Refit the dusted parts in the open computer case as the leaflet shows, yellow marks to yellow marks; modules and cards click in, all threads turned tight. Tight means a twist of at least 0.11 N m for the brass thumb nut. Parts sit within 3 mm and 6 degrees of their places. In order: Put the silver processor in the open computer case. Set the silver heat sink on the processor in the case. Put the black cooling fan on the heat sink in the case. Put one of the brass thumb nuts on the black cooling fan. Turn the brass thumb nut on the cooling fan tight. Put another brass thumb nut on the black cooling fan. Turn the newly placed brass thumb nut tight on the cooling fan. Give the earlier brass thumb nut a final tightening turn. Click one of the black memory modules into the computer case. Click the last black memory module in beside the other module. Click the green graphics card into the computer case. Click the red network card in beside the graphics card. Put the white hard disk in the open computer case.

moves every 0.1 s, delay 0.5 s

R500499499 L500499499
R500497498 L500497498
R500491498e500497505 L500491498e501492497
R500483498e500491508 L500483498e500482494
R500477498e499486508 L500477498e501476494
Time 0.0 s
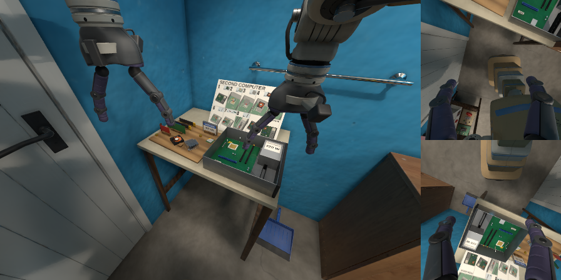C537 R537552314500600500401500511126t500426646i500574647e567482264 L458534315500600500599500489126t500575646i500426647e432474264

R500472499e495483505 L500472498e505475492
R500471499e493482504 L500471499e506476493
R500474498e494482503 L500473499e504477496
R500477498e497482503 L500476499e501478498
R500477499e497480502 L500476499e500478498
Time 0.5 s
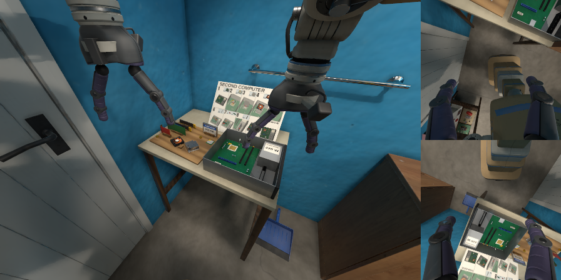C537 R537552314500600500401500511126t500426646i500574647e567485265 L458533315500600500599500489126t500575646i500426647e432475263

R500478499e497480501 L500477499e500478499
R500478499e498479501 L500477499e500477499
R501477499e497479501 L500477498e500478501
R501477499e498479501 L500478499e500478502
R500483498e503482503 L501483499e497479504
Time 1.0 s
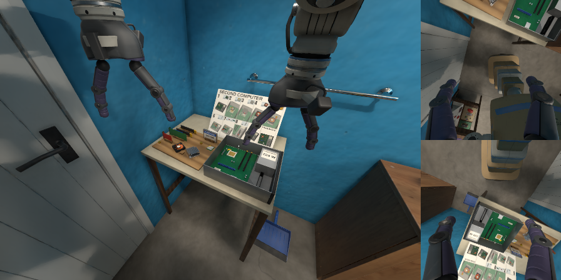C537 R538550316500600500401500511126t500426646i500574647e566486268 L459532317500600500599500489126t500575646i500426647e434474260

R500491498e503489503 L500491499e497487504
Le499496504
hold
hold
hold
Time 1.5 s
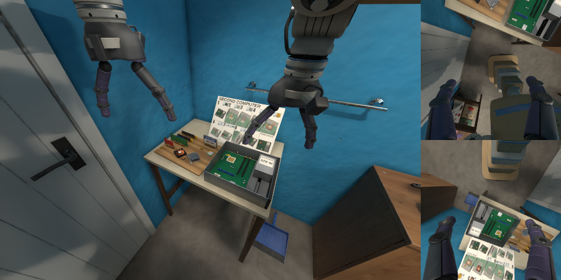C537 R538551317500600500401500511126t500426646i500574647e565487269 L459533318500600500599500489126t500575646i500426647e434473260

B501500499
B504501492
B511501479
L501499500 B519502464
B525502451
B531502439
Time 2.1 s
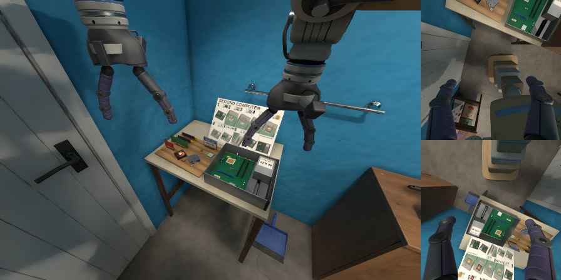C537 R538553317500600500401500511126t500426646i500574647e566486270 L459534318500600500599500489126t500575646i500426647e433472261

B536502431
B540503425
B540503424
B540503424
B538502427
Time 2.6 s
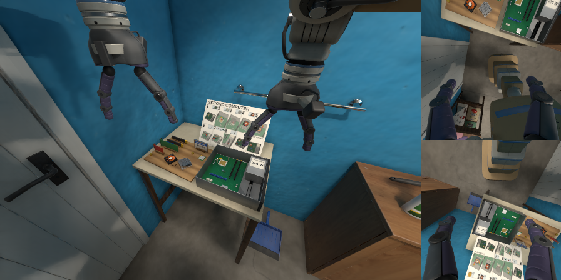C537 R538553318500600500401500511126t500426646i500574647e566487271 L459534319500600500599500489126t500575646i500426647e433473262

B535502433
B529502443
B523502455
B516502470
B508501485
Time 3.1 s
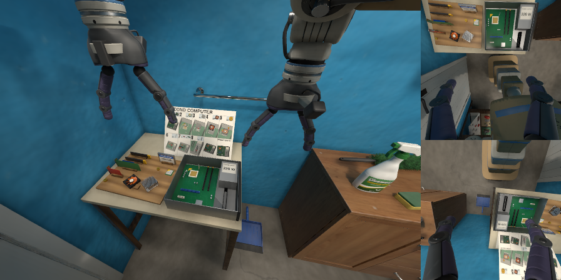C537 R538553317500600500401500511126t500426646i500574647e567486270 L459534318500600500599500489126t500575646i500426647e433472261

hold
hold
hold
hold
hold
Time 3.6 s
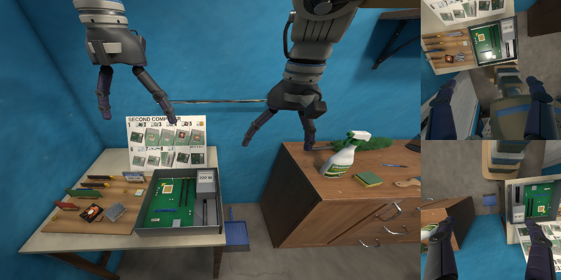C537 R538552317500600500401500511126t500426646i500574647e566486269 L459534317500600500599500489126t500575646i500426647e432472260

hold
hold
hold
hold
hold
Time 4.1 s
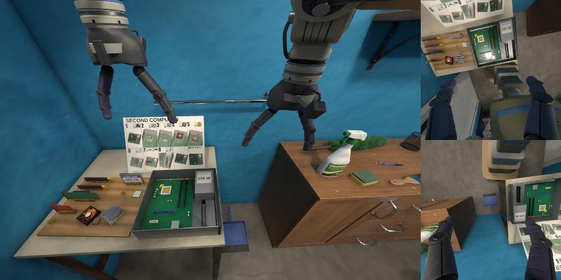C537 R538553317500600500401500511126t500426646i500574647e566486270 L459534318500600500599500489126t500575646i500426647e433473261

hold
hold
hold
hold
hold
hold
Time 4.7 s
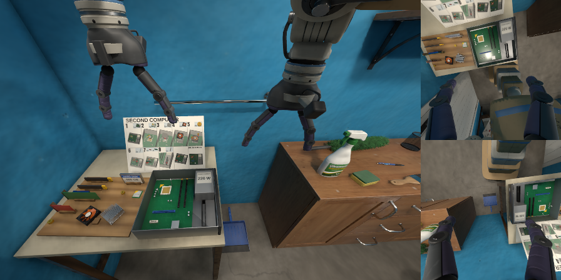C537 R538553317500600500401500511126t500426646i500574647e566486270 L459534318500600500599500489126t500575646i500426647e433472261

R503500497 L498505500500498500500t500498500i500502500
R506501496 L494512502500495500500t500488500i500512500e491505514
R511503493e514496496 L489523505500490500500t500488500i500512500e479510525
R517504490e521494492 L483534508500485500500t500490500i500511500e470515530
R523506486e528493488 L477544510500480500500t500493500i500511500e464519532
R528507484e531494486 L475550511500478500500t500494500i500511500e462526534
R532508482e534497486 L473554512501476500500t500495500i500511500e463531535
R533509482 L473554513501477501500t500494499i500511499
R534509481 L473555513501476500500t500493500i500511495
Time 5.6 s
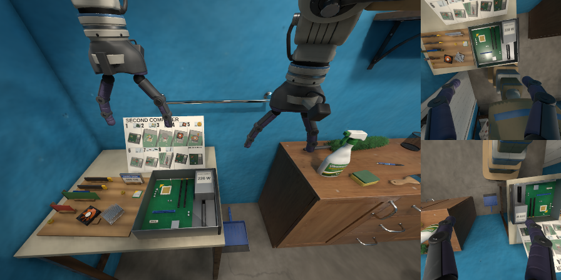C537 R540553316500600500401500511126t500426646i500574647e570486269 L456540319500600500600500497112t500564646i500436647e428474266

R534509481 L474554513501476500500t500492500i500512490
R533509481 L473554512501476500500t500492499i500513485e478537523
R534509481 L473555513501476500500t500492496i500510488e480539521
R534509482 L473554513501477500500t500492493i500503494e482542519
R534509482 L473554513501477500500t500492490i500502498e485543517
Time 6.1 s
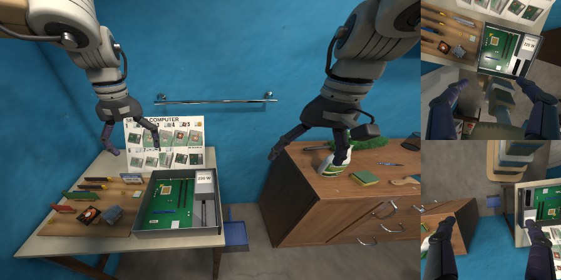C537 R555558309500600500401500511126t500426646i500574647e588484262 L443566326500600499594500535086t500554646i500452647e409488282

R533509482 L473554514501476500500t500489489e486546515
R534509481 L473555514501476500500t500490498i500508498e490545513
R532508482 L475550512501479501500t500503503i500501500e493540509
R530508483 L478544510501482501500t500502499e496537507
R525507486 L484539508501486500500t500500494
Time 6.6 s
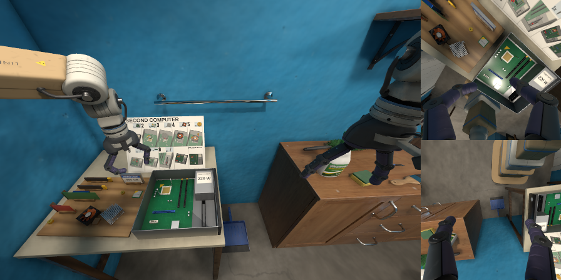C537 R572563300499600500401499511126t500426646i500574647e605487254 L429595333500600499570500571055t500541642i500470631e397507293

R520505488 L489536506501490500500t500496493
R513503492 L495526503t500498499i500504499
R508501495 L499517500t500494499i500512495
R504500497 L501508499t500501500i500501499
R501499498 L500502499501500500500t500500498i500495501
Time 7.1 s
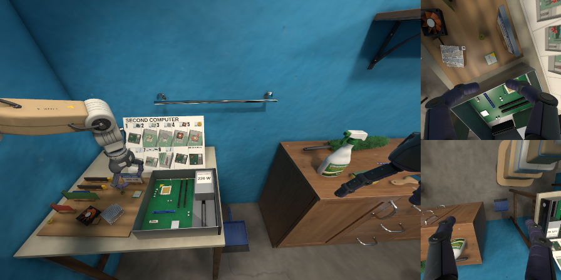C537 R589568291499600500401499511126t500426646i500574647e618493244 L416622340500600499537501593046t500535637i500472630e392528298

Lt500501499
hold
hold
hold
hold
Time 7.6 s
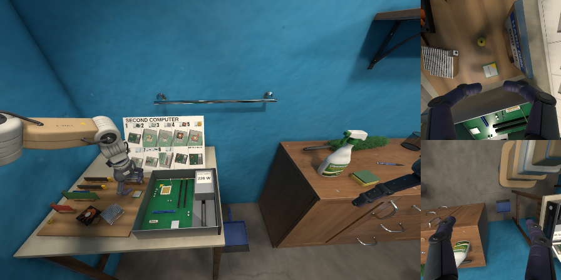C537 R596570288500600500401500511126t500426646i500574647e622496240 L413635342500600499529501596034t500529631i500478628e392537300

R500498498 L500497498
hold
R500498498
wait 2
L500502499
L500506499
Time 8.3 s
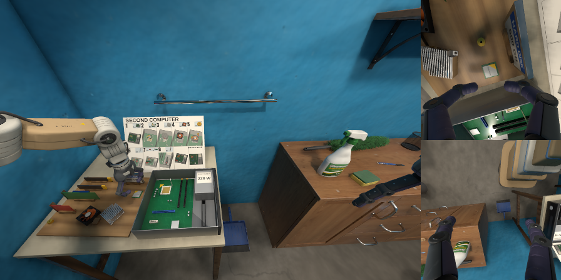C537 R596570288500600500401500511126t500426646i500574647e622496240 L413635342500600500529500596043t500530630i500471630e392537300

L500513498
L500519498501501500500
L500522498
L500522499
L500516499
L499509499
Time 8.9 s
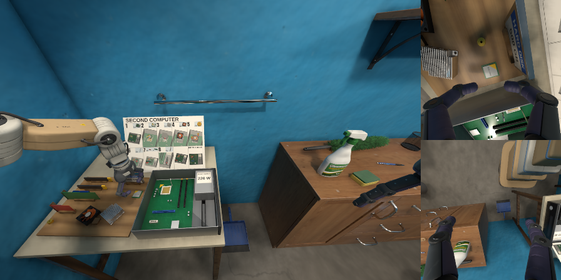C537 R596570288500600500401500511126t500426646i500574647e622496240 L413636341500600500529500596043t500530630i500471630e392537300

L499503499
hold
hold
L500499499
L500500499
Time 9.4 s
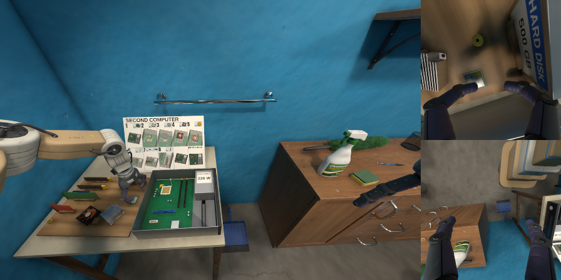C537 R596570288500600500401500511126t500426646i500574647e622496240 L413647341500600500530500595043t500530630i500471630e394544301

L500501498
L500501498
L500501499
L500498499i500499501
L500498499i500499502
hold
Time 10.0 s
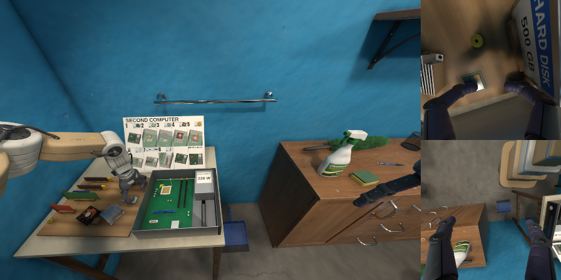C537 R596570288500600500401500511126t500426646i500574647e622496240 L413648341500600500530500595043t500530630i500471630e394545301

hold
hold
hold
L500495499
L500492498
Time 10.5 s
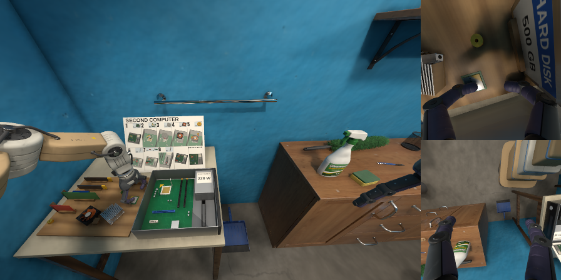C537 R596570288500600500401500511126t500426646i500574647e622496240 L413649341500600500530500595043t500530630i500470630e394545301

L499489494
L497490489500499499500
L496493486500494499500i500501499
L495497486499489500500
L496499489499485500500
L497499492499482500500
L499498495500485500500
L500498497500490500500
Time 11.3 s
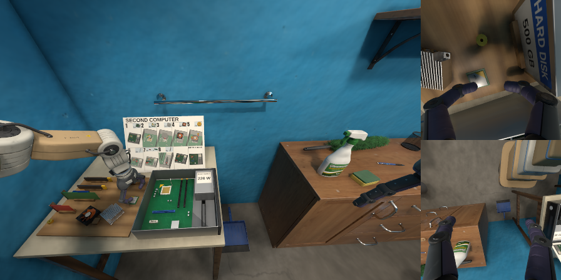C537 R596570288500600500401500511126t500426646i500574647e622496240 L413645339500600500529499596043t500530630i500470631e391543300

L500499498500495500500
hold
hold
hold
hold
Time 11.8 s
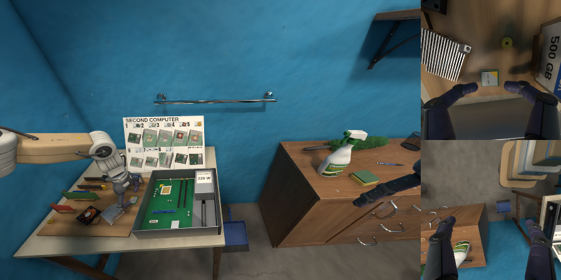C537 R596570288500600500401500511126t500426646i500574647e622496240 L411645335500600500505500600043t500530630i500471630e387543297

L500502499500498500500
L500506498500497500500
L500509498501497500500
L500508499
L500504499
hold
L500499499500500500500
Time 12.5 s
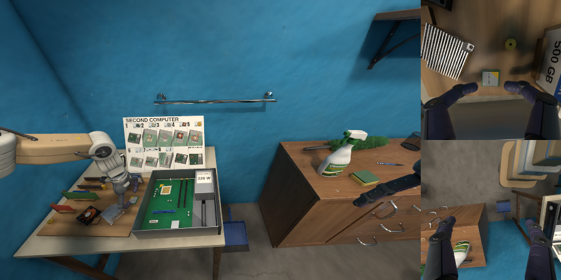C537 R596570288500600500401500511126t500426646i500574647e622496240 L411645334500600500499500600043t500530630i500471630e387544297

hold
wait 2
L500499499
L500500499
hold
L500501499
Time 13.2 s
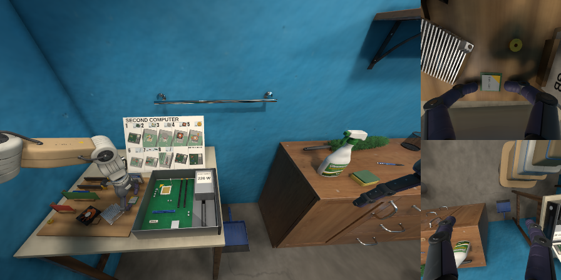C537 R596570288500600500401500511126t500426646i500574647e622496240 L411649334500600500497500600043t500530630i500471630e387546297

hold
L500501499
L500499499
Li500499501
hold
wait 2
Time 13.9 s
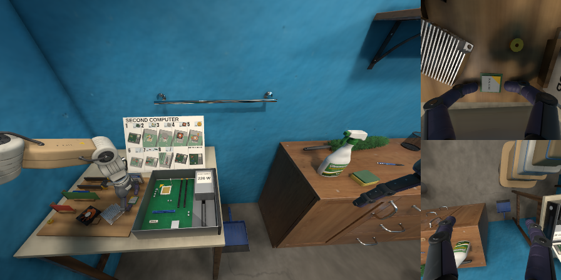C537 R596570288500600500401500511126t500426646i500574647e622496240 L411650334500600500497500600042t500530630i500471630e388547297

hold
Li500499501
Lt500494500i500504501
hold
Li500505500
Lt500498500i500505500
Lt500498500i500505500
Lt500503500i500500501
Lt500501499i500503499
Lt500498499i500506498
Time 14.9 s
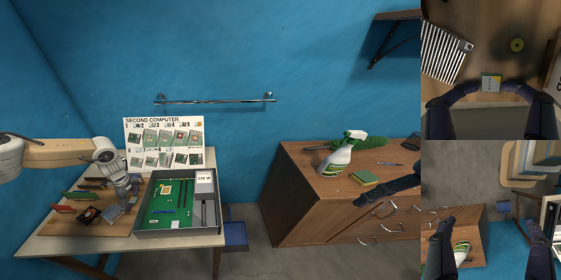C537 R596570288500600500401500511126t500426646i500574647e622496240 L411650334500600500497500600035t500525630i500473630e388547297

hold
Lt500496499
Li500505498
hold
L500500499
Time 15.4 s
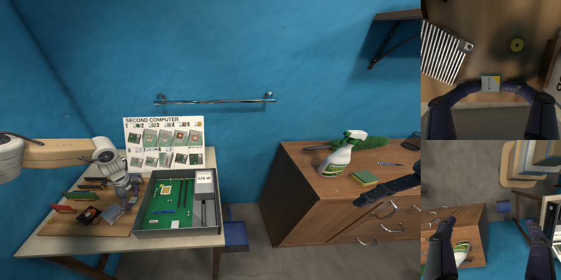C537 R596570288500600500401500511126t500426646i500574647e622496240 L411650334500600500497500600032t500525629i500477630e388547297

hold
hold
L500499499
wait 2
L500493499
L500485499
L500472499
L501460498
L504455500
L510456503
L521467507
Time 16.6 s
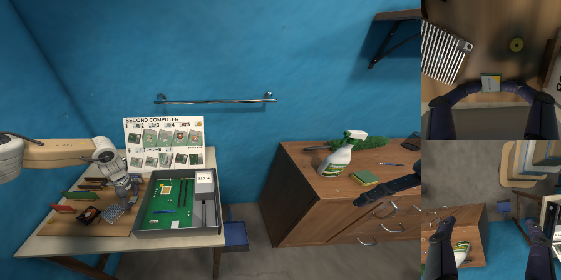C537 R596570288500600500401500511126t500426646i500574647e622496240 L411649334500600500497500600031t500525630i500477630e387546297

L533479511499499500500
L545490516499498501500
L554495520
L552499518500499500500
L545502515500499500500
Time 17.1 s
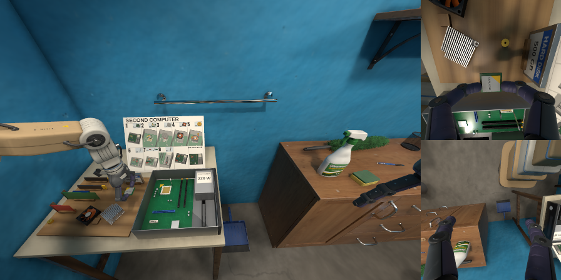C537 R596570288500600500401500511126t500426646i500574647e622496240 L413631335500600501497499600031t500525630i500477630e385537295

L532511510500499500500
L519519506501499500500
L508521503
L501516500
L499508499
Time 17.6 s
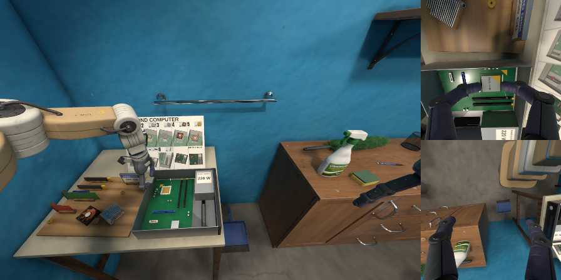C537 R596570288500600500401500511126t500426646i500574647e622496240 L435626344500600499495501600031t500525630i500477630e404535305

hold
hold
hold
hold
hold
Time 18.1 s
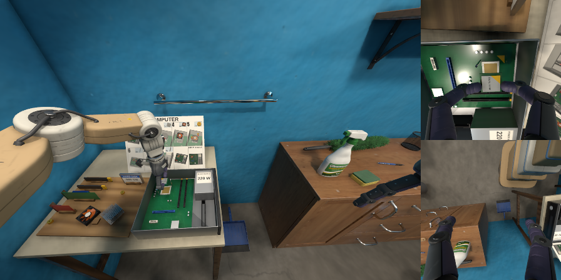C537 R596570287500600500401500511126t500426646i500574647e622496240 L445634347499600499493501600031t500525630i500477630e416541308

hold
hold
hold
L499499498
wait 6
L499502499
L499507498
L499513498501500499500
L499518498
L498522498501501500500
L499522498
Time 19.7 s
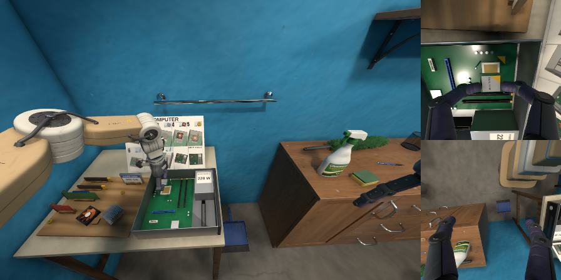C537 R596570287500600500401500511126t500426646i500574647e622496240 L445635347500600500493500600031t500525630i500477630e415542308

L499517499
L499510499
L500504499
hold
hold
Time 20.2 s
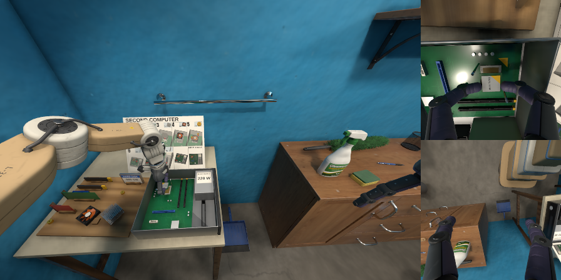C537 R596570288500600500401500511126t500426646i500574647e622496240 L445643347500600500494500600031t500525630i500477630e416547308

hold
hold
hold
hold
L499499498
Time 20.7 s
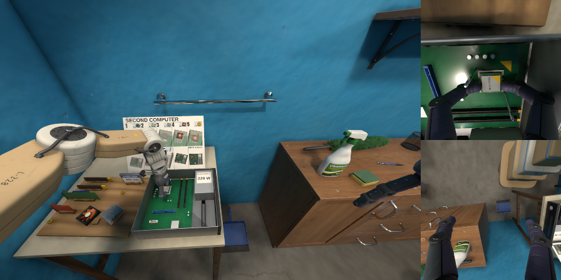C537 R596570287500600500401500511126t500426646i500574647e622496240 L445648347500600501494499600031t500525630i500477630e417550308

hold
L499501499
L500503499
L500503499
L499501498501500500500t500496498i500505499
L499498499500500500500
L499498499500500500500
hold
L499499498
hold
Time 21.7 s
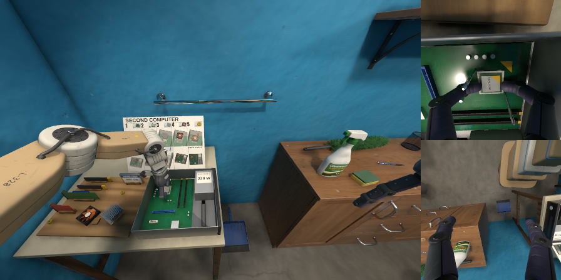C537 R596570288500600500401500511126t500426646i500574647e622496240 L445650347500600501494499600031t500525630i500477630e418551308

hold
Lt500497499i500504499
Lt500499500i500502500
Lt500501500i500499500
Lt500502500i500498500
hold
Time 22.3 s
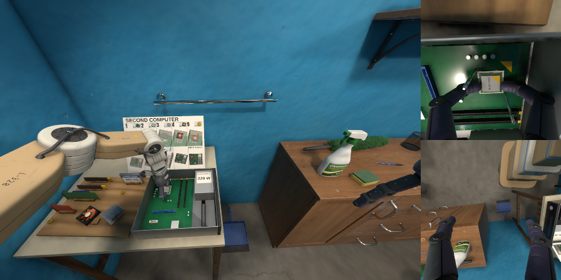C537 R596570288500600500401500511126t500426646i500574647e622496240 L445649347500600501494499600031t500525630i500477631e417551308

Lt500501500
hold
L499494499
L499488499i500498501
L499476499
L500465498i500499500
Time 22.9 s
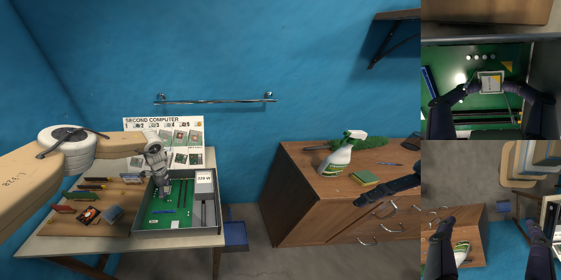C537 R596570288500600500401500511126t500426646i500574647e622496240 L445649347500600501494499600034t500526630i500476630e417551308

L499458499
L499460498
L499468499
L499480499
L499489499
hold
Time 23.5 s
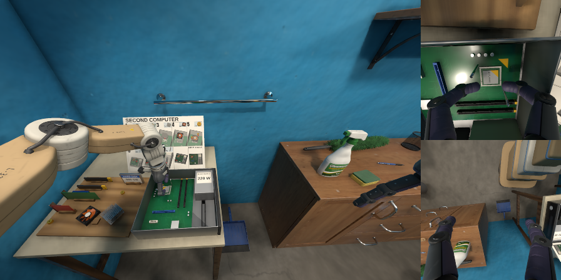C537 R596570287500600500401500511126t500426646i500574647e622496240 L444641347500600502494498600036t500527630i500474631e414545308

hold
hold
Lt500501502i500499502
Lt500510510i500490509
Lt500522515i500473516
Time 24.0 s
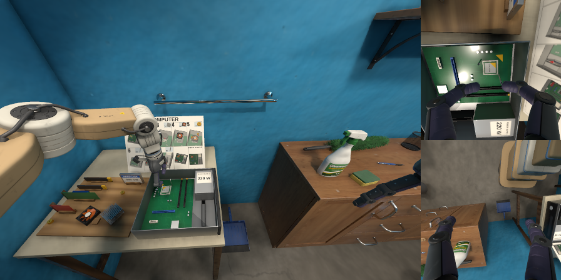C537 R596570288500600500401500511126t500426646i500574647e622496240 L444627347500600502494498600036t500527630i500474631e412537308

Lt500538514i500460514
Lt500535506i500464506
Lt500523501
Lt500511499i500491499
hold
Li500499500
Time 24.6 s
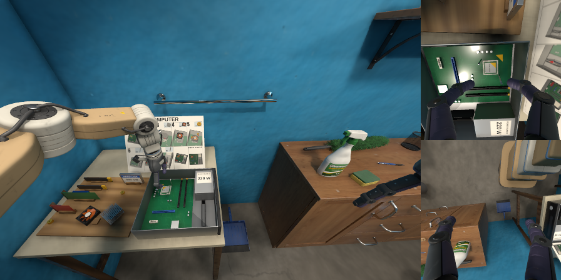C537 R596570288500600500401500511126t500426646i500574647e622496240 L444627347500600501494499600070t500543643i500456644e412537308

L499497498t500489500i500511500
L498493497500499500500t500488500i500512500
L493491495500496500500t500490499i500510499e493490499
L485493490500491499500t500493499i500510499e486490495
L473496483500485499500t500494500i500511500
L462498476500478500500t500494500i500512500
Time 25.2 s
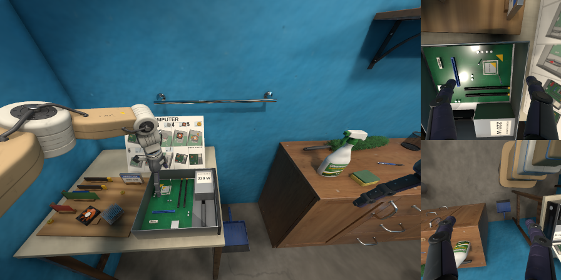C537 R596570288500600500401500511126t500426646i500574647e622496240 L444627347500600501494499600126t500574646i500426647e412537308

L454499472499473500500t500494500i500511500e456497481
L448499469499470499500t500493500i500505500e454496475
L447499467499468499500t500493500i500504500e453499470
L446499466499468500500i500501500
L450500469499470500500t500501500i500507500
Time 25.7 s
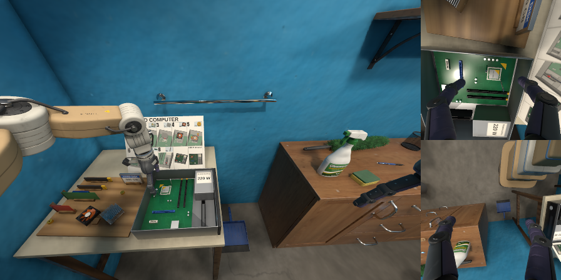C537 R596570287500600500401500511126t500426646i500574647e622496240 L437625342500600502478498598096t500558646i500446647e405534305

L456501472499474500500t500501500i500501500
L466506479499480500500t500497500
L477515485499486500500i500503500
L488520492499492500500i500499500
L495518496i500503500
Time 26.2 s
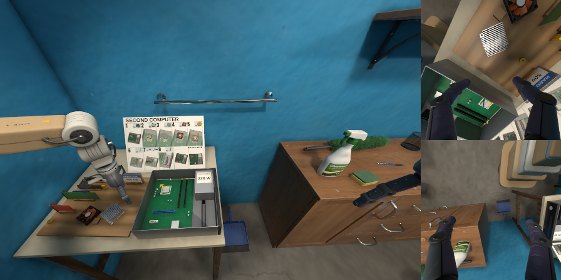C537 R596570288500600500401500511126t500426646i500574647e622496240 L410625326500600501430499572078t500549646i500454647e380533291

L499511498t500499500i500498500
L500505498
hold
hold
hold
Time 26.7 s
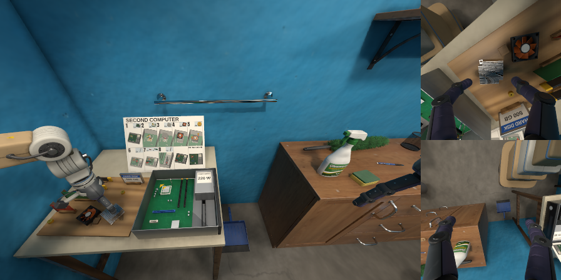C537 R596570288500600500401500511126t500426646i500574647e622496240 L397631319501600500413501550073t500546646i500457647e369538279

hold
hold
L501498500
L502498500
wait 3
L501503499
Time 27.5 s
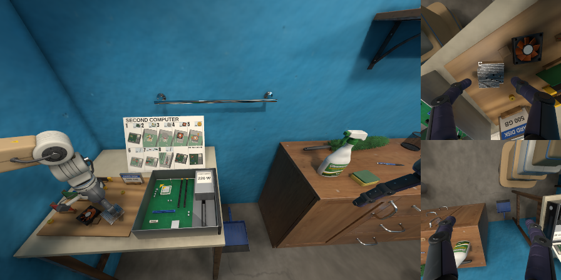C537 R596570288500600500401500511126t500426646i500574647e622496240 L397634318500600500413500550074t500546646i500456647e369540280

L501508500
L501515500
L501519499
L500516499
L500511499
L500505499
